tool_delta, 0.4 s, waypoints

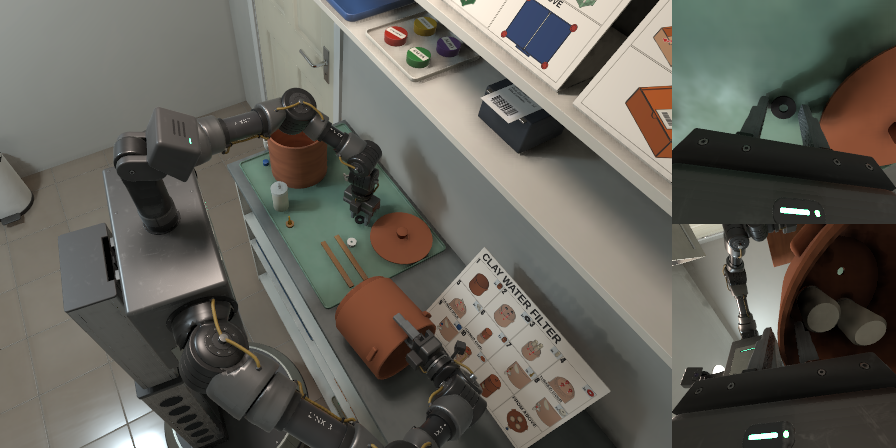R 163 1110 501, -59 7 80, 4 100 -6, 29. L 92 1300 959, 0 100 0, 80 0 -60, 43. Base. Camera 1317, 1 81 58, 100 -1 0

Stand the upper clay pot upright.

R501501521500500500500 L500500501500500500501 B500500500
